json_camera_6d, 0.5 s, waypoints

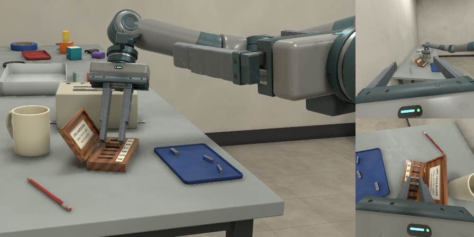R -140 39 1269, -8 94 -32, -99 -5 9, 29. L 66 -75 634, -48 -18 86, 87 -16 46, 128. Camera 429, 3 -96 -27
{"right": {"position": [-0.140, 0.039, 1.269], "rotation": [-0.064, -0.327, -0.943, -0.995, -0.054, 0.086], "gripper": 0.029}, "left": {"position": [0.066, -0.075, 0.634], "rotation": [-0.056, -0.971, -0.233, 0.874, -0.161, 0.458], "gripper": 0.128}}

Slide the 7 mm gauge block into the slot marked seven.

{"right": {"position": [-0.141, 0.044, 1.270], "rotation": [-0.064, -0.361, -0.930, -0.995, -0.049, 0.087], "gripper": 0.000}, "left": {"position": [0.067, -0.075, 0.634], "rotation": [-0.056, -0.971, -0.234, 0.875, -0.160, 0.457], "gripper": 0.128}}
